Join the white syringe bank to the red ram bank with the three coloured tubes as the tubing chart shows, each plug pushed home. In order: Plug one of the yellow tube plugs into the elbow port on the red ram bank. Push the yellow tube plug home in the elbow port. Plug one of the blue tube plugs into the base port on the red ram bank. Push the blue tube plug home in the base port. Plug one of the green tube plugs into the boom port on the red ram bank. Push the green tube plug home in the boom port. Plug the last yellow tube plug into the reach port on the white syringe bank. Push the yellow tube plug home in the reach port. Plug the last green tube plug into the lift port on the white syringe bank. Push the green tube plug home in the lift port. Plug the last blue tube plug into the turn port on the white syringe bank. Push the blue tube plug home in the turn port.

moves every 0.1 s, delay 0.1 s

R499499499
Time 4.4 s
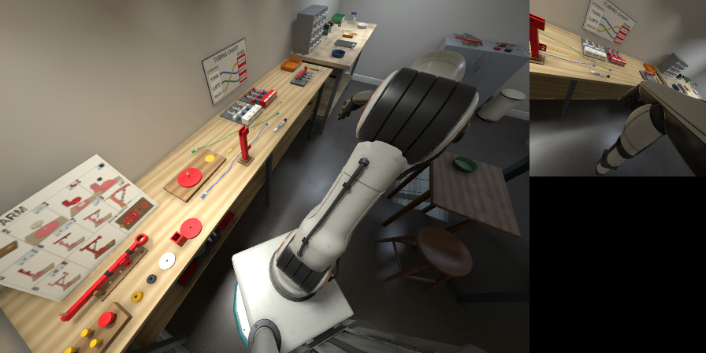C554 R598623410499600500462500593136t521485675i530648677m506649678r482650673l460647646e550536304

B500499501
B501495503
B503489505
B505484508
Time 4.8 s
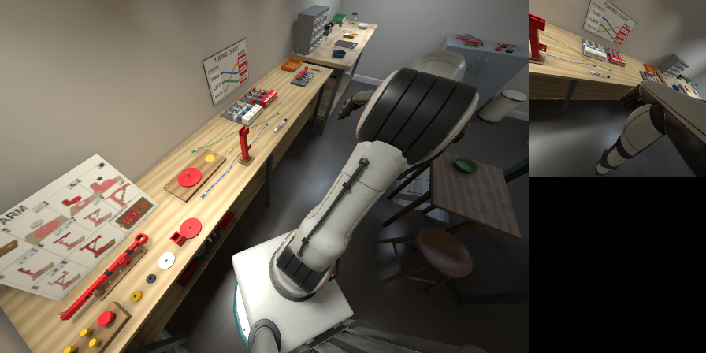C554 R598622410500600500462500593136t521485675i530648677m506649678r482650673l460647646e550536304

B506479511
B508474514
B509469516
B511464518
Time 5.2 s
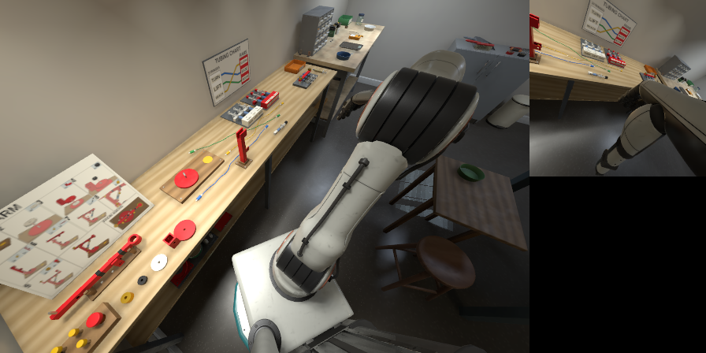C554 R598623410500600500462500593136t521484675i530648677m506649678r482650673l460647646e551536304

B512460521
B513455523
B514452525
B516448527
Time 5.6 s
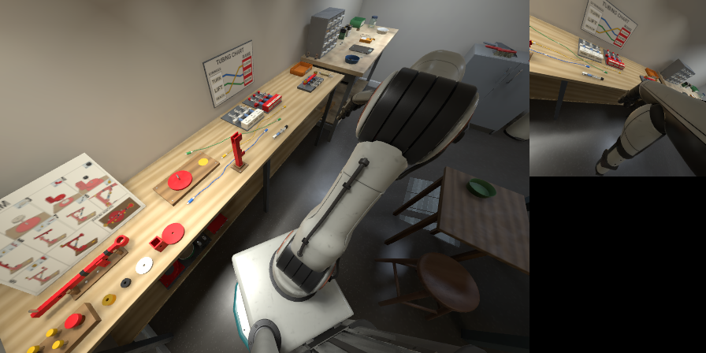C554 R598623410500600500462500593136t521484675i530648677m506649678r482650673l460647646e550536304

B517445529
B518441531
B519439532
B520436533
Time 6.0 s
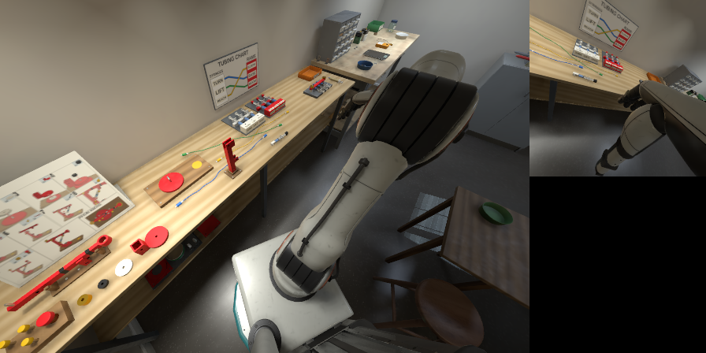C554 R597623410500600500462500593136t521484675i530648677m506649678r482650673l460647646e550536304

B520435534
B521432536
B521431536
B522430537
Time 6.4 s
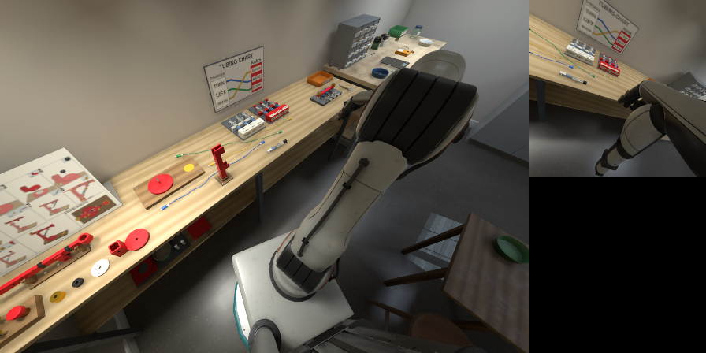C554 R598623410500600500462500593136t521484675i530648677m506649678r482650673l460647646e550536304

B522430537
B522429537
B522430536
B522430536
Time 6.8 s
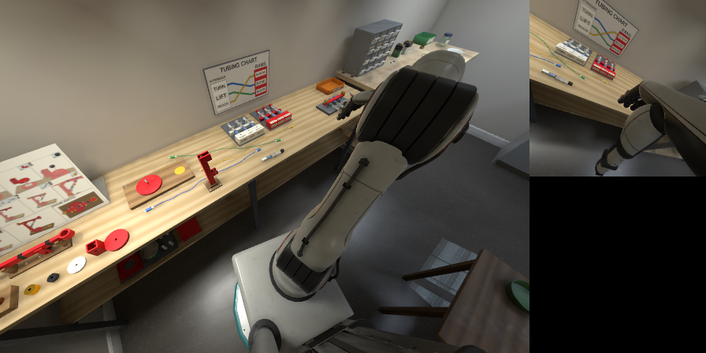C554 R597623410499600500462500593136t521484675i530648677m506649678r482650673l460647646e550536304

B521432535
B521434535
B520436534
B519437533
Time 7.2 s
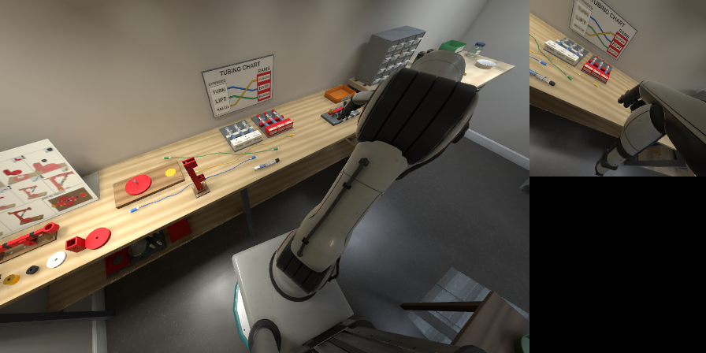C554 R597623410499600499462500593136t521484675i530648677m506649678r482650673l460647646e550536304

B518440531
B518442530
B517446529
B515450526
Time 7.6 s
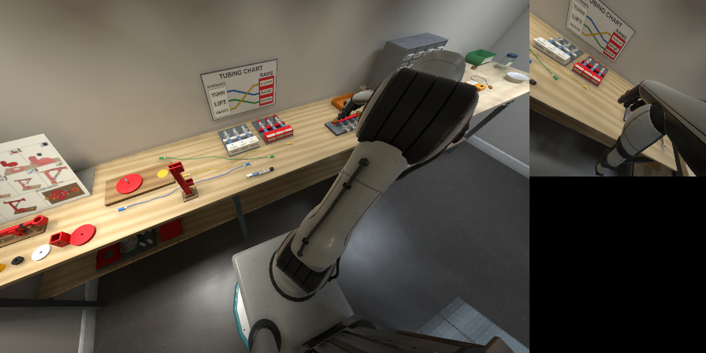C554 R597623410499600499462500593136t521484675i530648677m506649678r482650673l460647646e548536302

B514454524
B513458522
B511463520
B509467517
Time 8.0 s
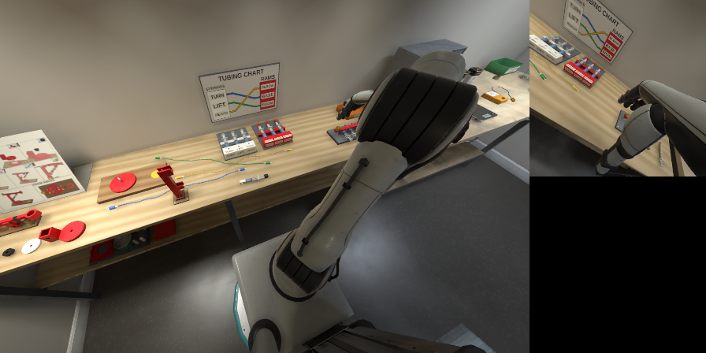C554 R597623410499600499462500593136t521484675i530648677m506649678r482650673l460647646e550536304

B508471515
B507476512
B506482509
B504487507
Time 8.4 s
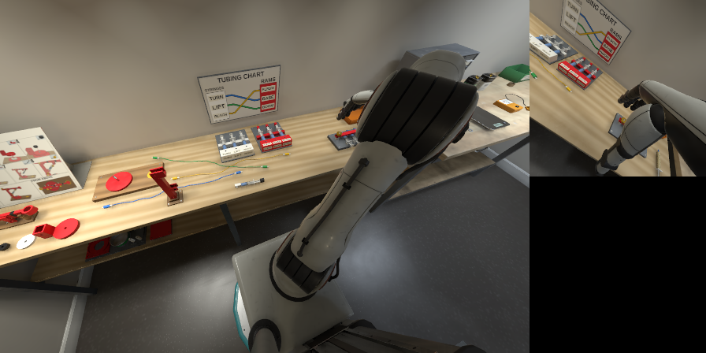C554 R597623410499600499462500593136t521484675i530648677m506649678r482650673l460647646e550536304

B502492504
hold
hold
hold
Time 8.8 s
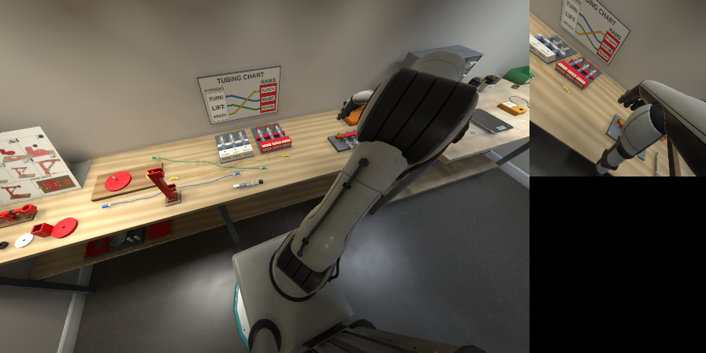C554 R597623410499600499462500593136t521484675i530648677m506649678r482650673l460647646e550536304

hold
hold
Ri499500500m500497500
Ri497500500m500473498r500485502l500497502
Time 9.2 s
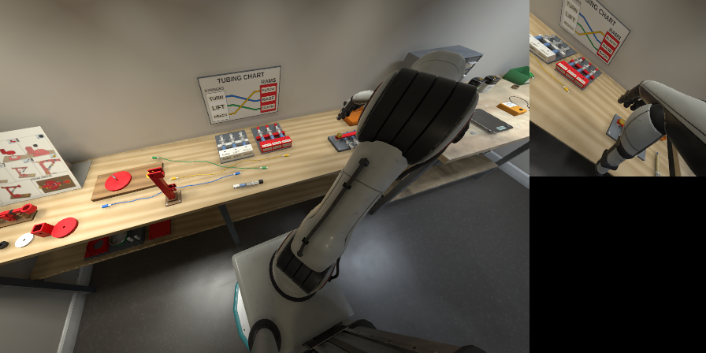C554 R598623410499600499462500593136t521485675i530648677m506649678r482650673l460647646e550536304

Ri494500500m501438479r501441491l502469509
Ri493500499m502424446r502416458l509424494
Rm503445439r503430425l510414454
Rm502477458r502469435l506446436
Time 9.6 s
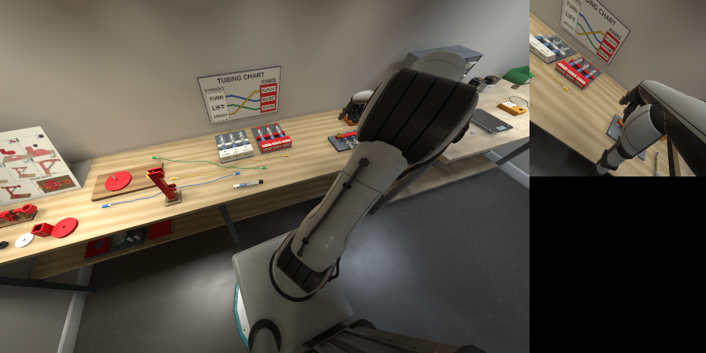C554 R598623410499600499462500593100t521484675i522644678m508567628r484562629l468569637e550536304

Rm501495484l501487452
Rm500499491r501500492l500502479
Ri500501500m500500493r501500497l501501492
R499492499501504500500t500506501i500496500l501500495
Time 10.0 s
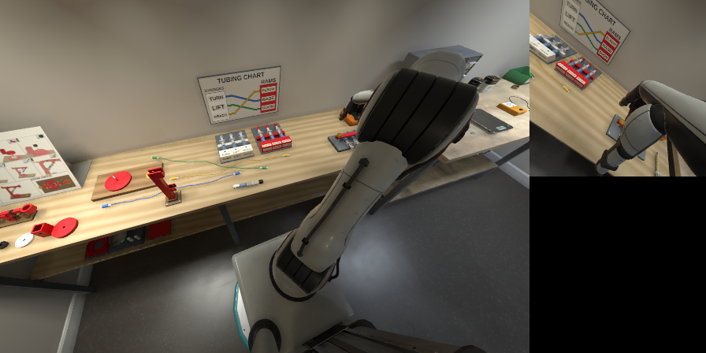C554 R598623410499600499462500593097t521484675i522643678m509562607r486557595l469555587e550536304

R499481499502510501500t500511501i500490500
R497472499502515501500t500513501i500488500
R493470499502517501500t500513500i500489500
R485472500503518501500t500512500i500488500
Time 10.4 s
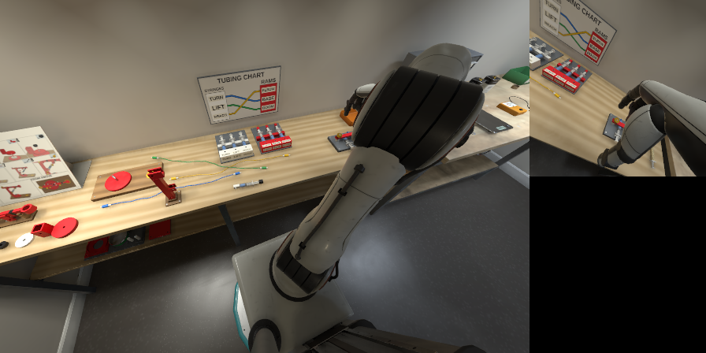C554 R596613410498600502482497598076t522499677i522630678m509562605r486557594l470555585e545533297

R478477502503518501500t500512500i500488500
R473484503502518501500t500513500i500489500
R470491504503518501500t500512500i500488494
R469496504503518501500t500510499i499488488
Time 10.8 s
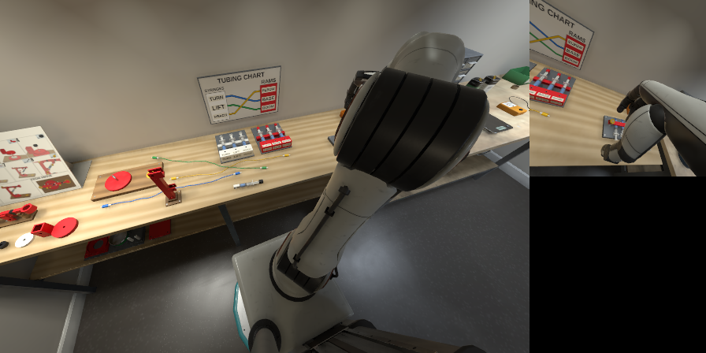C554 R586606412497600507510494599052t522515677i522614677m509562605r486557594l470555585e535530287

R468499503502518501500t500509494i501488481
R469501504502517501500t500510486i502489484
R471501504503516501500t500508484i502490491
R473501503503515501500t500503491i502490498
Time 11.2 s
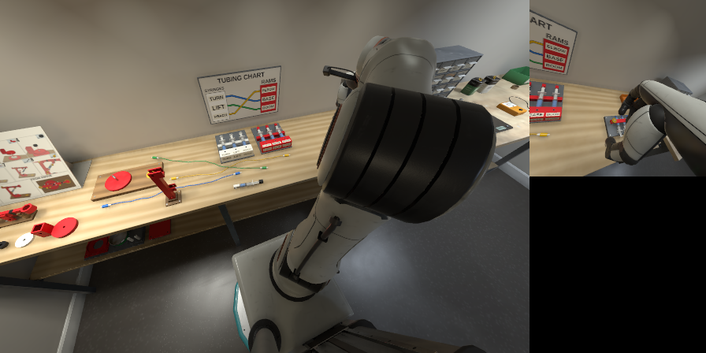C554 R573606414497599511536491593031t522528664i524598657m509562605r486557594l470555585e529529279

R473501503502514502500t502506491i501495500
R473501504502515502500t502511494i500496500
R473502504502516501500t502511495
R471502503502516501500t501508499
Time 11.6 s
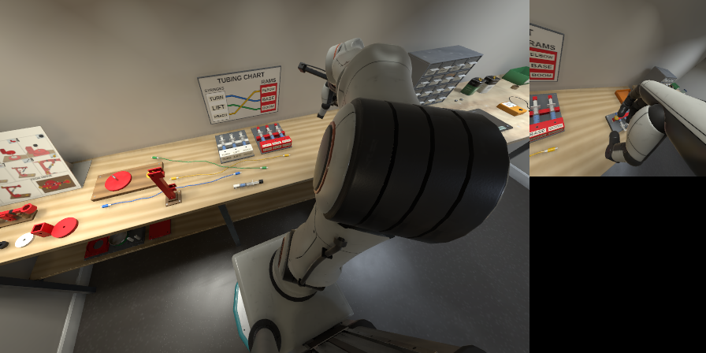C554 R561607415499599515557488581017t524538655i524592657m509562605r486557594l470555585e528529276

R470501504502516502500t500498499i501496499r500500499
R469502504502517502500t500501498i501492497m500500496r500500496l501501497
R469503505502518502500t500502500i500500499m500500501r499500500l501500500
R468502505502519502500t500504500i500499500m500501500r499500500l501500500
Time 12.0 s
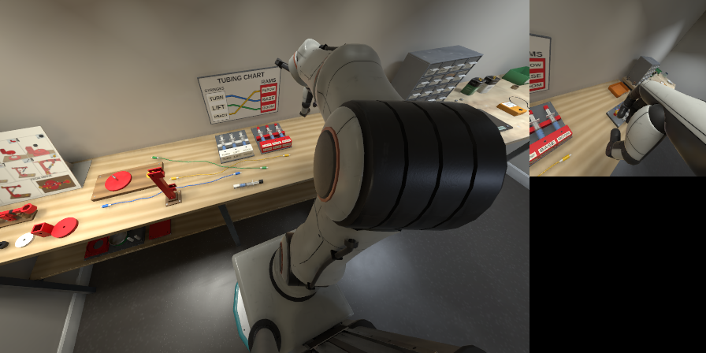C554 R549607417501598519574487566013t524540654i525587655m509561603r486557592l470556583e528529277

R469503505501518502500t500502501i499504502m500501503r500500502l500500502
R469505504501518502500l500500501
R470510504501518502500m500500501
R471514504501518502500
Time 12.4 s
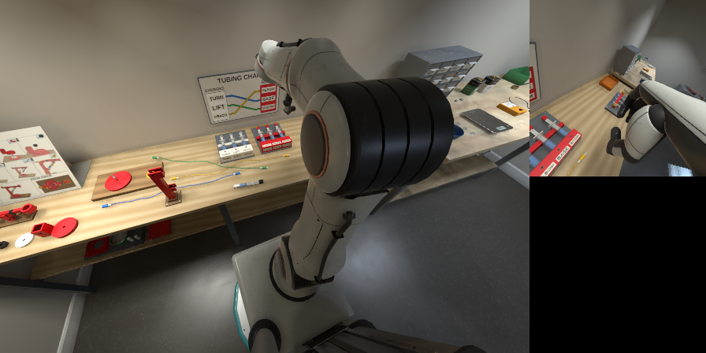C554 R534609420505597523591486539013t524542655i524591657m509562605r486557594l470556585e526530289

R474520503501518503500
R479525502502518503500
R486528502502518502500
R491531501501519502500
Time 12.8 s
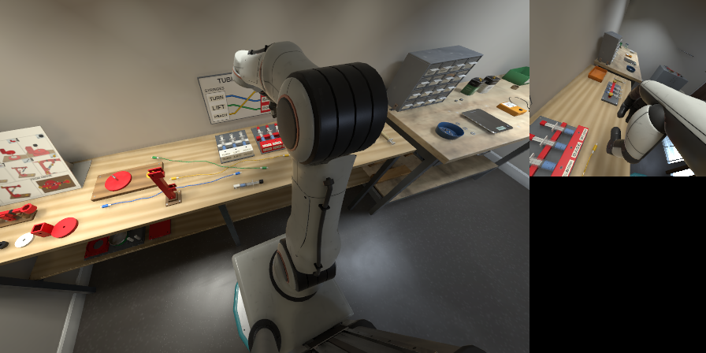C554 R525619421509596525599488512013t524543655i524591657m509562605r486557594l470555585e520533303

R495532500501518503500
R498532499502518503500
R499532498502518502500
R500531499502517502500
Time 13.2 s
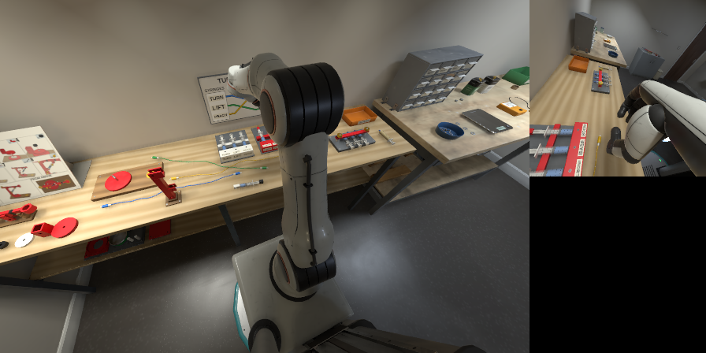C554 R524633421513596525598491483013t524543655i524591657m509562605r486557594l470555585e515539315

R500531499502517502500
R500531499502518502500
R500531499502518502500
R500531499502518502500
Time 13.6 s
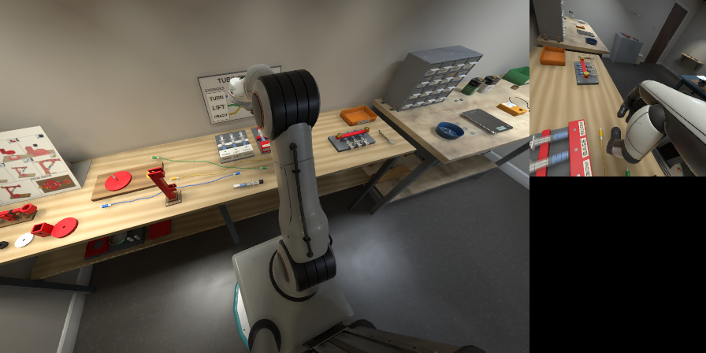C554 R524647421518596524590494456013t524543655i524591657m509562605r486557594l470555585e511546327

R500531499502517502500
R500531499502517502500
R500531500502516502500
R500530500502512502500
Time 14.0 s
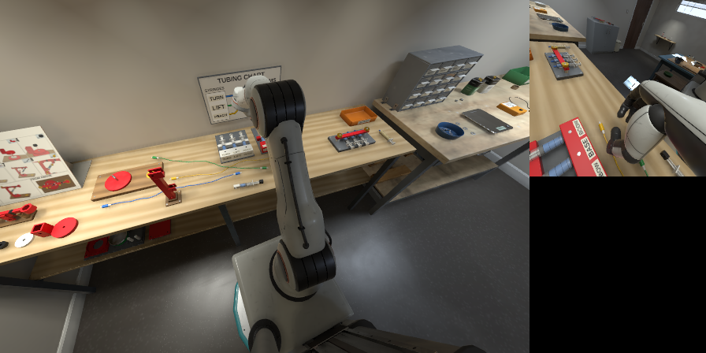C554 R524660421522595522577497436013t524543655i524591657m509562605r486557594l470555585e510553335

R500527499501507501500
R501522499
R500514499
hold
